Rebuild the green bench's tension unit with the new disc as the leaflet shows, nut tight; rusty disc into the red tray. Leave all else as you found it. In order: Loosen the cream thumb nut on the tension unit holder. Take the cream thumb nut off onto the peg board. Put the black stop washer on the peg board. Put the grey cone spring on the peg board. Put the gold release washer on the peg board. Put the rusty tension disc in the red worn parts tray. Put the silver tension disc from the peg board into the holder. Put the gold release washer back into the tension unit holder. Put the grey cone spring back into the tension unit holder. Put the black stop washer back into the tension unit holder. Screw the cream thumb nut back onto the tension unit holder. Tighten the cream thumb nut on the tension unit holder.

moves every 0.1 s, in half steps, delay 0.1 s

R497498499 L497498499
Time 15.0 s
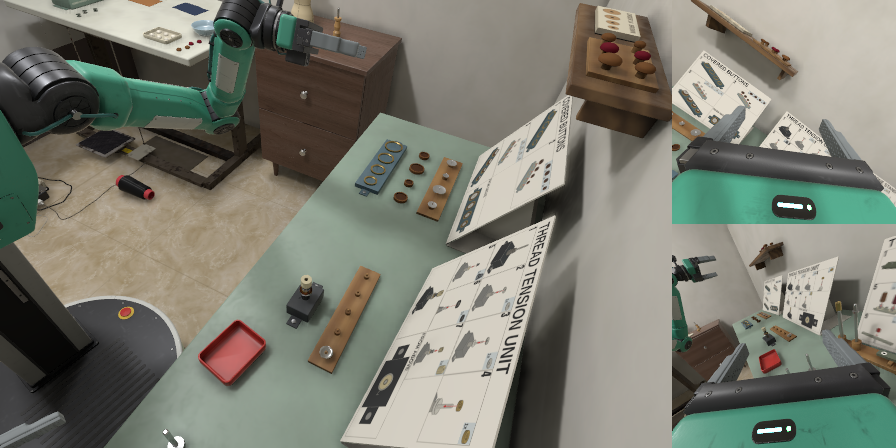C546 R446624276581507559557517420110e314639217 L522569417597508475480460410110e437637478

hold
L499496498497500499500
L504492495495502496500
L509488492491504494500
L514484489488504491500
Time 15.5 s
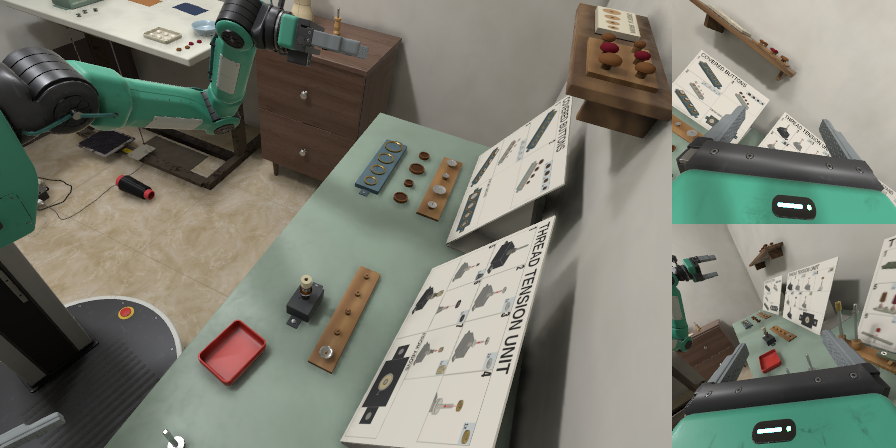C546 R446624276581507559557517420110e314639217 L523568416597506474479459411110e438638477

L518480484485506491500
L521478480481508488500e508498495
L523474476478510488500e510500494
L524472474474512485500e513502490
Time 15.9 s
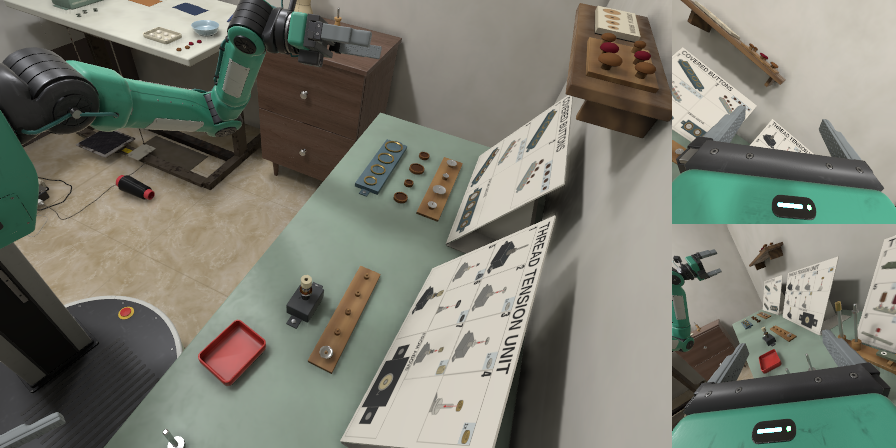C546 R446624276581507559557517420110e314639217 L528564412595494469470448420110e440638476

L526470470473512484500e516502488
L526470465472516482500e517506485
L523468462470520481500e517506482
L520470457470522479500e517506482
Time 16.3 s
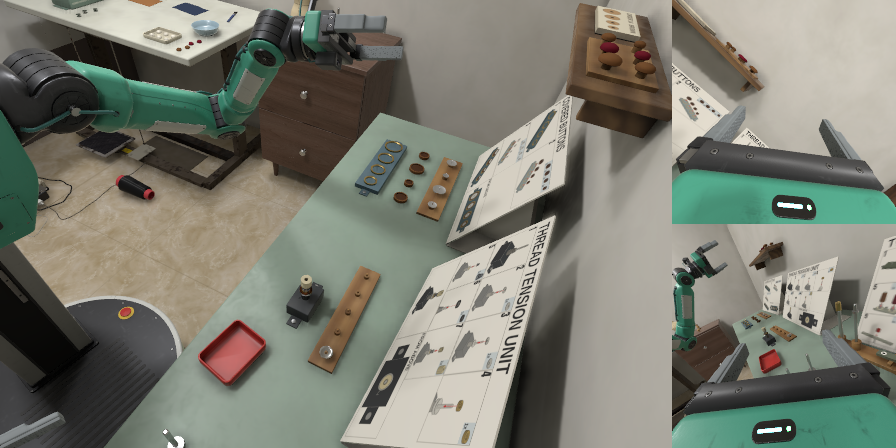C546 R446624276581507559557517420110e314639217 L534558404589476462455438436110e443639473

L516470450472526477500e521504480
L510472444475530475500e522504479
L500474436479532473500e526504477
L488478427484534470500e528500478
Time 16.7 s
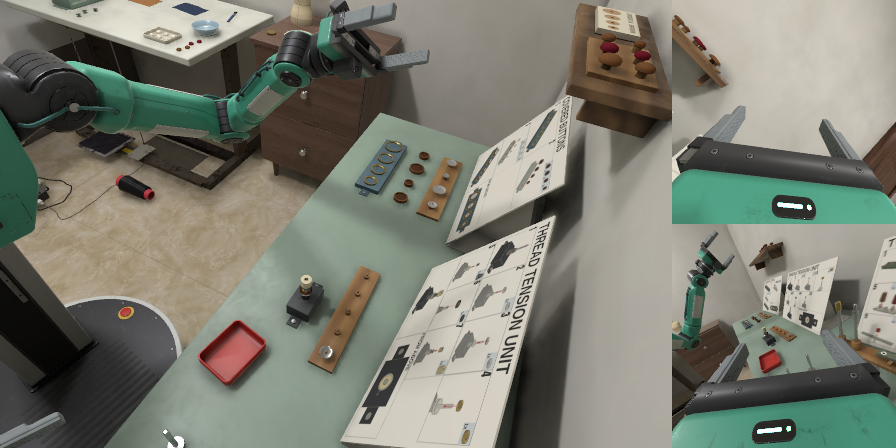C546 R446624276581507559557517420110e314639217 L537553394576456453436437456110e447639470

L474482417489536467500e528498478
L459488408497540464500
L443498397506542461500
L429512389512544455500
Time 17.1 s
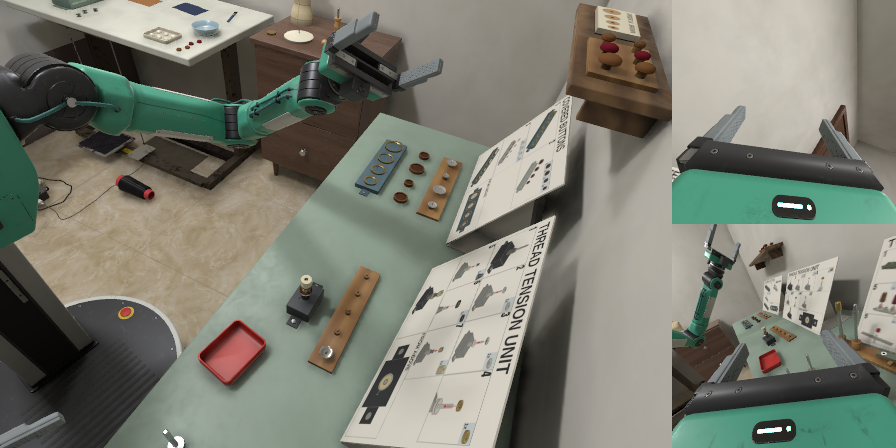C546 R446624276581507559557517420110e314639217 L532550376548437439414453480110e453639465

L415528386520546452500e535486473
L403548386527548453500e537482472
L395570388533550451500e537478472
L393590400539552452500e537476472
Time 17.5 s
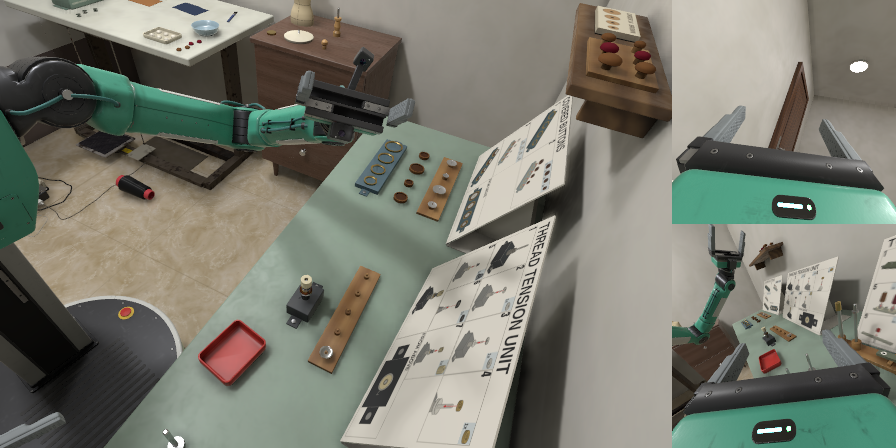C546 R446624276581507559557517420110e314639217 L514558352503440420401485508110e460637458

L391610412545552451500e536472475
L392632428551550445500e536468475
L395648445554548436500
L409658467554544424500
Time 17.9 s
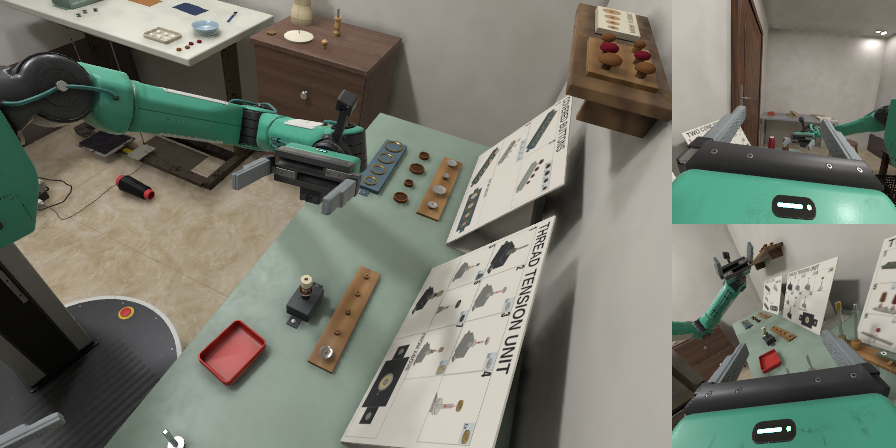C546 R446624276581507559557517420110e314639217 L492583334455476414411512543110e467632453

L432654488549540416500e536456478
L459640506541536411500e533450482
L482622521534536411500e530450484
L503602531530536415500e525454487
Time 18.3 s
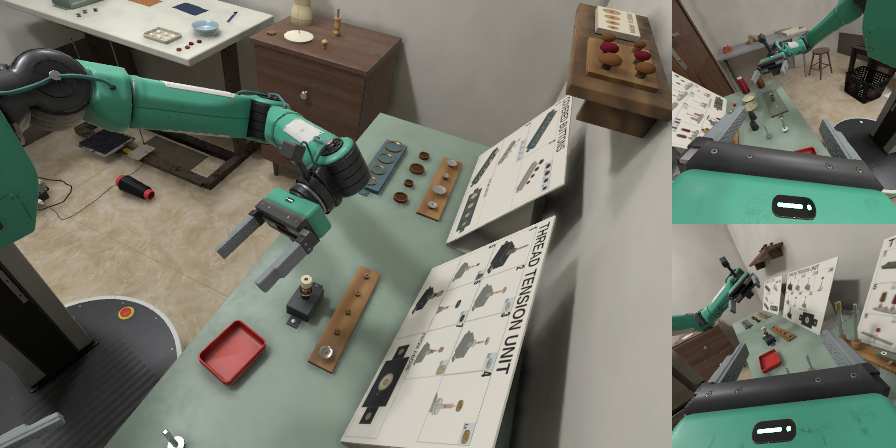C546 R446624276581507559557517420110e314639217 L479614332437537432444538573110e474623449

L520588539527536422500e520460490
R498498501 L533572545527536429500e518460491
L540556548526534436500e515462490
L544542548527532441500e514464492
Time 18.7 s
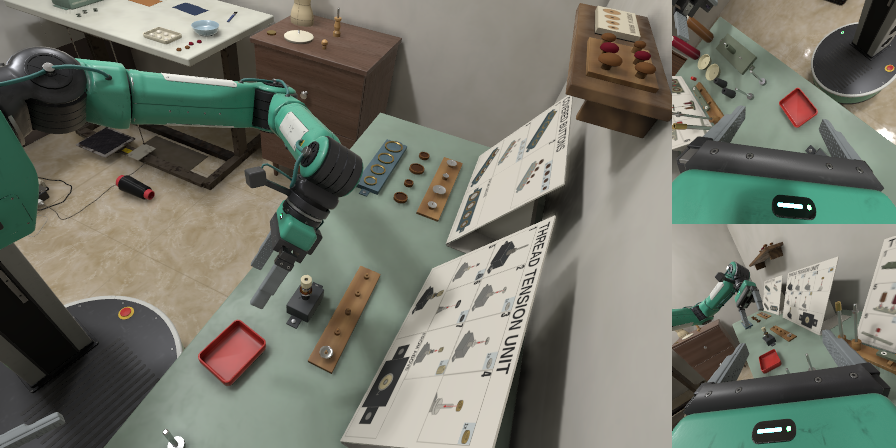C546 R446624276581507559557517420110e314639217 L486634342457582462494539592110e478612448

L547532549527530448500e510470494
L546522547525526456500e508474495
L544512544523522462500e507476496
L539506540522520467500e507480496
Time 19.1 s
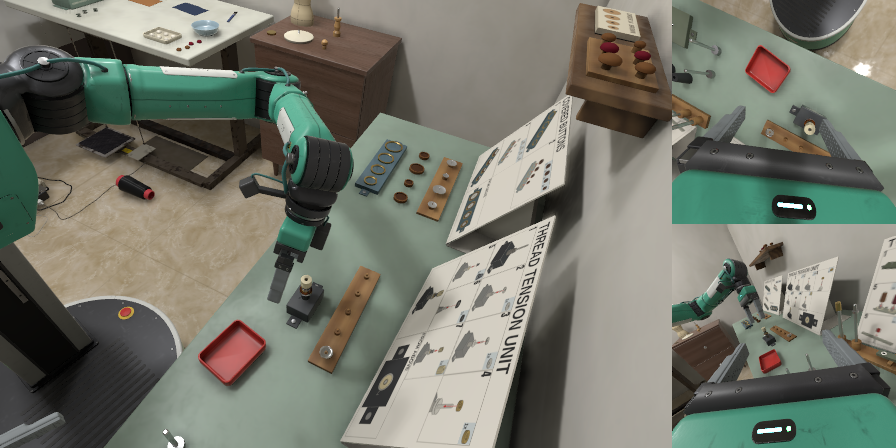C546 R446624276581507559557517420110e314639217 L495639351479596482520522595110e480607447

L533500534519516474500e505482497
L526498526515512479500e503488498
L520496521513510483500e504488495
L512496516510508489500
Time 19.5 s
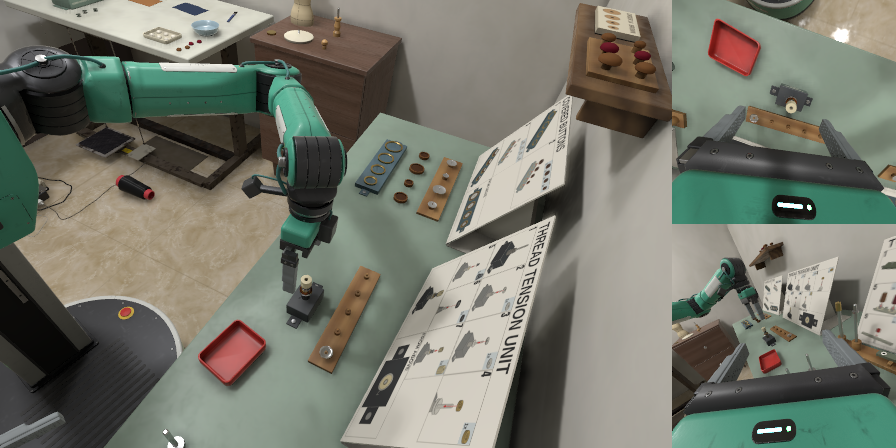C546 R446624276581507559557517420110e314639217 L502639357496600496533505594110e480603448

L506496510506504494500
hold
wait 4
L496496500
hold
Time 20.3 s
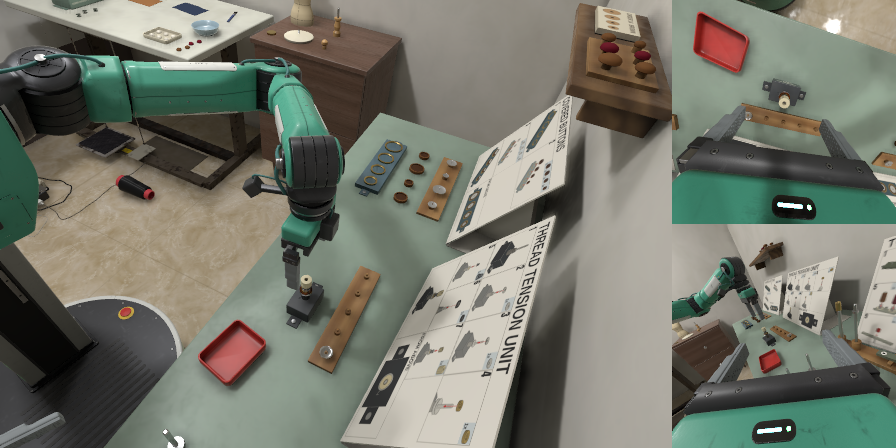C546 R446624276581507559557517420110e314639217 L503639359500600500536500593110e481602448

hold
hold
L498518501500500500460
L498540501500500500460
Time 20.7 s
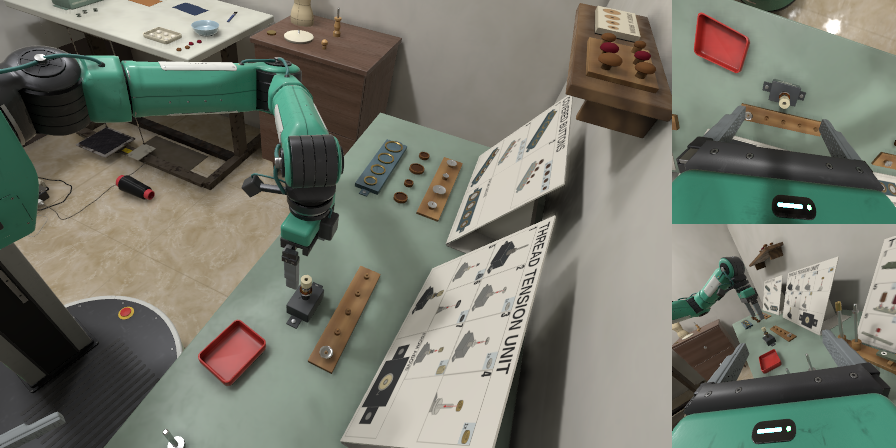C546 R446624276581507559557517420110e314639217 L503639359500600500536500593108e480602448

L498560501500500500460
L498568501500500500460
L498558501
L497540499
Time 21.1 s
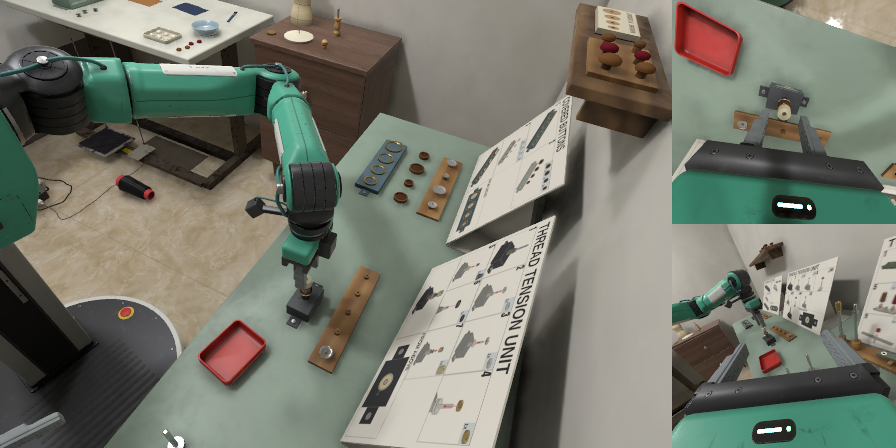C546 R446624276581507559557517420110e314639217 L503652359499600500536500593036e479605449

L497520499
hold
hold
hold
L498498501500454500464
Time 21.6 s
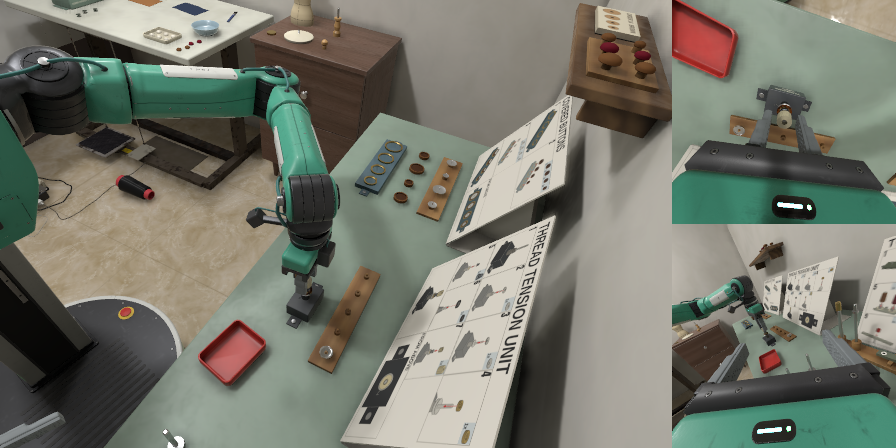C546 R446624276581507559557517420110e314639217 L503656359500600500536500593036e479607449

L498498501500408500500
L498498501500388500500
L497498499500388500500
L497498499500384500500
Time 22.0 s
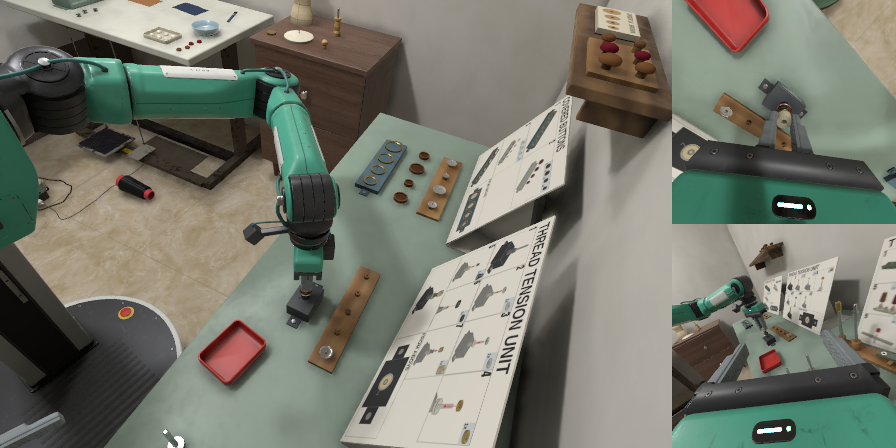C546 R446624276581507559557517420110e314639217 L503656359500600500485500599019e479608449

L497498499500386500500
L497498499500386500500
L497498499500386500500
L497498499500386500500e502500496
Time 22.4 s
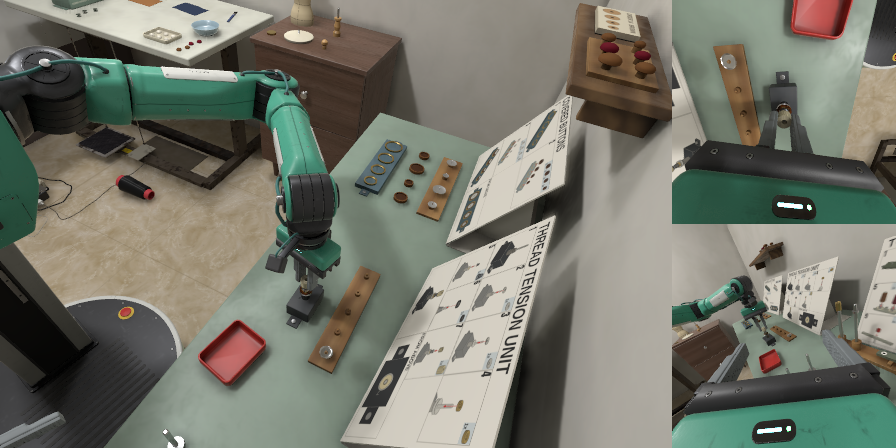C546 R446624276581507559557517420110e314639217 L503656359500600500417500555019e478609449

L497498499500386500500
L497498499501386502500
L497498499501386502500
L497498499500386500500
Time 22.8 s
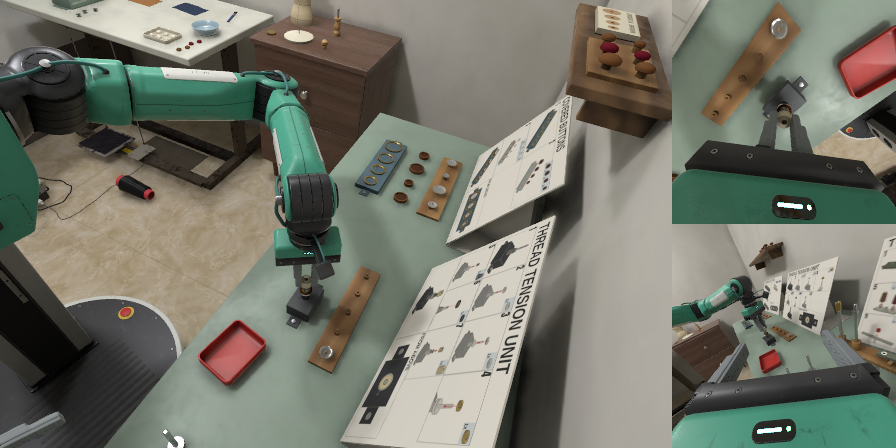C546 R446624276581507559557517420110e314639217 L503656359500600500406500467019e478610449

L499498498500386500500
L499498498498386501500
L500498500500386500500
L500498500500386500500
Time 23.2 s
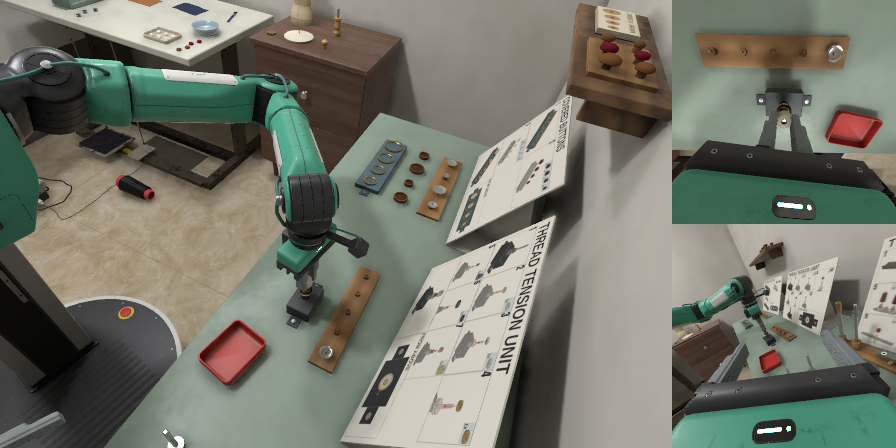C546 R446624276581507559557517420110e314639217 L503656359500600500452500412019e478611448

L500498500500386500500
L500498500500386500500
L500498500500386500500
L500498500500386500500e501502497
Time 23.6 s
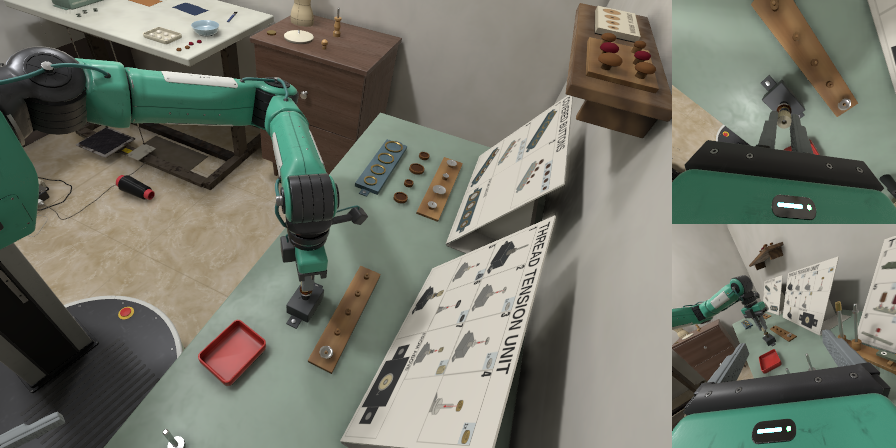C546 R446624276581507559557517420110e314639217 L503656359500600501542501409019e478614448

L498498501499386498500
L498498501499386498500
L498498501500394500500
L498498501500434500500
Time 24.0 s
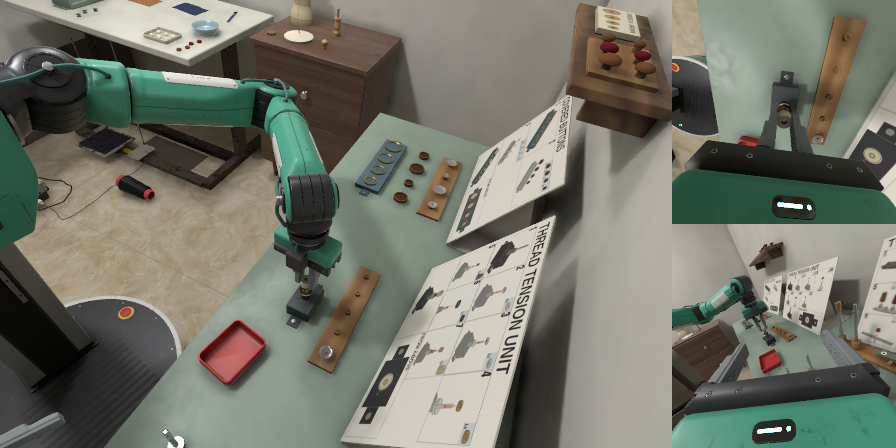C546 R446624276581507559557517420110e314639217 L503656359500600500592500460019e478614448

L498498501500474500500
hold
hold
L498498501500550500510
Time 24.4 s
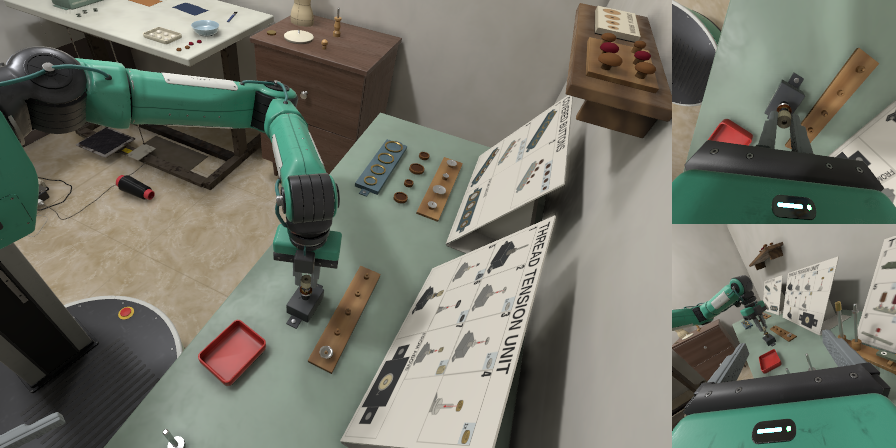C546 R446624276581507559557517420110e314639217 L503656359500600500599500489019e478615448

L498498501500598500500
L497498499500618500500
L497498499499618498500
L497496499499620498500
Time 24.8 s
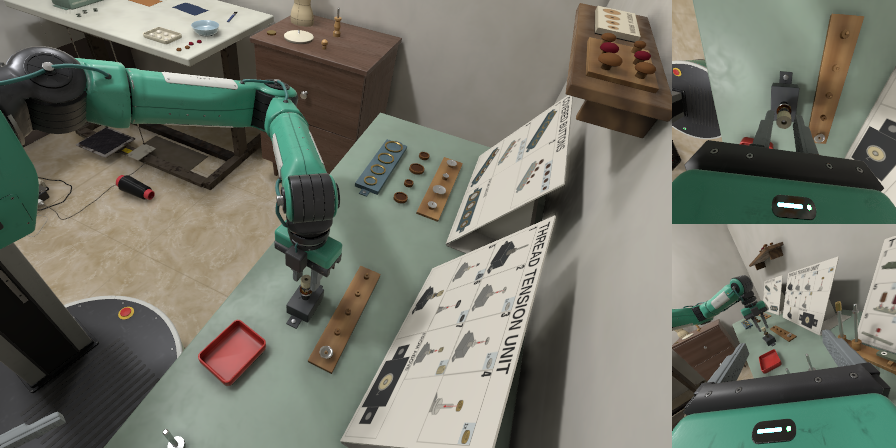C546 R446624276581507559557517420110e314639217 L503656359500600500579501439029e478614448

L498496501500620500500
L498498501500620500500
L498500501500620500500
L498498501499620498500
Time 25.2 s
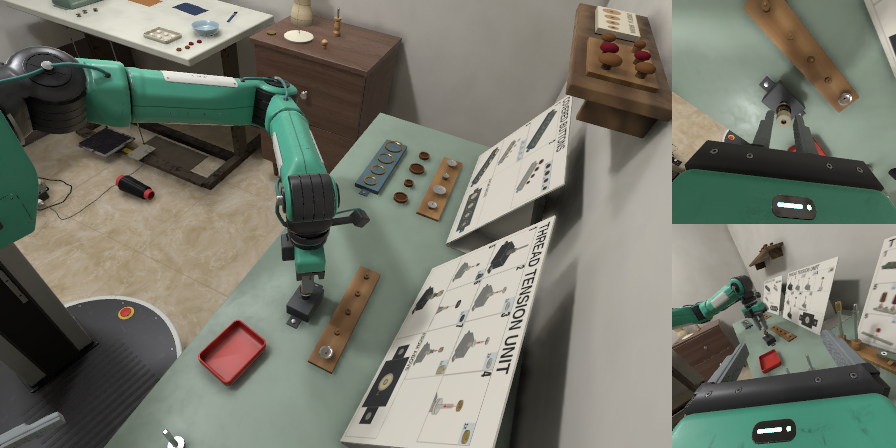C546 R446624276581507559557517420110e314639217 L503656359500600500504500400029e478613448

L498498501499618498500e503488498
L498498501499620498500
L497496499500620500500
L497498499500620500500
